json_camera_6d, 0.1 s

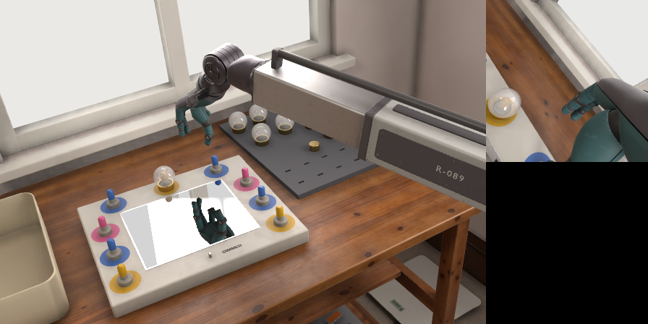R -111 -63 1304, 9 83 55, -73 -32 60, 64, tips 15 8 122, 24 87 123, 6 87 123, -8 31 76, -18 31 68. Base. Camera 1566, -10 -84 -54
{"arm": {"position": [-0.111, -0.063, 1.304], "rotation": [-0.675, 0.460, -0.577, -0.732, -0.318, 0.603], "gripper": 0.064, "thumb": [0.015, 0.008, 0.122], "index": [0.024, 0.087, 0.123], "middle": [0.006, 0.087, 0.123], "ring": [-0.008, 0.031, 0.076], "little": [-0.018, 0.031, 0.068]}, "base": [0.000, 0.000, 0.000]}

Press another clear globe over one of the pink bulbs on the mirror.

{"arm": {"position": [-0.063, -0.078, 1.323], "rotation": [-0.770, 0.412, -0.487, -0.630, -0.376, 0.680], "gripper": 0.064, "thumb": [0.014, 0.008, 0.122], "index": [0.024, 0.088, 0.123], "middle": [0.006, 0.087, 0.123], "ring": [-0.008, 0.032, 0.077], "little": [-0.018, 0.032, 0.070]}, "base": [0.000, 0.000, 0.000]}
